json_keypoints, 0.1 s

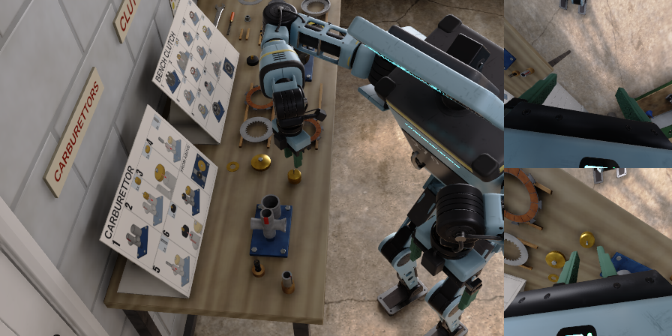R 355 -288 99, 0 0 -100, 0 100 0, 34. L 414 271 335, 0 0 -100, 0 100 0, 110. Base. Camera 877 548 1286, -27 -57 -77, -83 54 -11
{"right": {"points": [355.6, -288.2, 219.5, 355.4, -315.1, 99.5, 355.5, -261.0, 99.5]}, "left": {"points": [414.3, 271.0, 454.5, 414.4, 335.9, 334.5, 414.4, 205.9, 334.5]}, "base": [0.0, 0.0, 0.000]}

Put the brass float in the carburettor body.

{"right": {"points": [355.9, -290.3, 205.5, 355.7, -317.3, 85.5, 355.8, -263.2, 85.5]}, "left": {"points": [414.6, 271.1, 454.2, 414.6, 336.2, 334.2, 414.6, 206.2, 334.2]}, "base": [-0.3, -0.1, 0.000]}
